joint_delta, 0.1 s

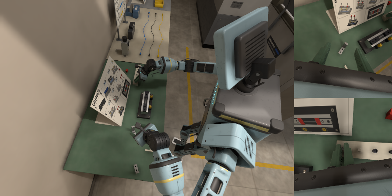R joints 64 19 -51 68 -131 62 1, 648 -118 41, 47 32 -82, 56 -83 0, 7. L joints 47 85 -30 137 -110 61 33, 409 317 236, 62 -24 -74, -36 -93 0, 62. Torso joints 507. Base. Camera 290 547 984, 18 -50 -85, -90 -43 6

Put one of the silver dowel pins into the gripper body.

R500500500500500500500493 B500500500
